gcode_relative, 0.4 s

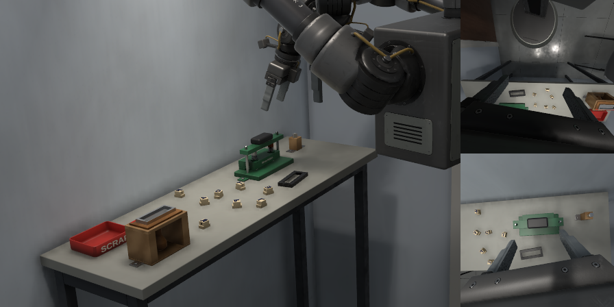R 618 6 203, 36 11 -93, 35 -94 2, 86. L 297 108 292, 0 0 -100, 0 100 0, 110. Camera -863 1384 712, 74 -60 -31, -65 -76 -7

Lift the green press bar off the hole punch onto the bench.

T1 G91 G1 X12.1 Y3.9 Z-31.3 A1.0 B0.1 C-6.0 S86.0
